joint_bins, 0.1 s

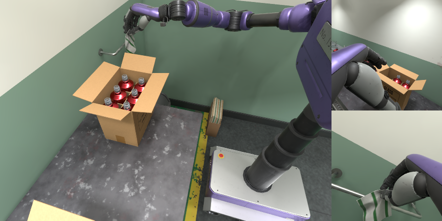R joints 66 37 -55 93 11 -60 66, 1059 -322 1105, 59 5 -81, 80 -17 57, 0, tips 27 78 216, 37 100 219, 7 94 218, -22 93 213, -48 96 191. L joints -4 31 75 141 62 -87 50, 461 764 1226, 79 -26 -56, -49 -81 -32, 168, tips 26 19 216, 37 -182 218, 7 -183 219, -22 -184 213, -49 -181 180. Torso joints 467. Camera 544 717 1610, 17 -66 -73, -96 -27 2

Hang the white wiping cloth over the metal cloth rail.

127 127 128 125 128 132 128 0 128 128 128 128 128 128 128 128 128 128 128 128 128 128 128 128 128 128 128 128 128 128 255 128 128 128 128 128 128 128 128 128 128 128 128 128 128 128 128
